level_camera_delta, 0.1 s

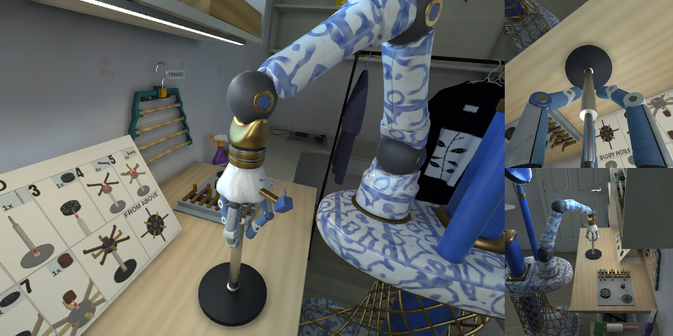R 3 297 351, -1 100 0, -98 -1 -21, 26, tips 0 -21 146, 18 11 146, -17 12 145. Base. Camera 1316, 4 41 91, 100 -9 0

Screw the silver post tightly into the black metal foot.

R500500499501449500498t500500500i500500500m505499498 B500500500
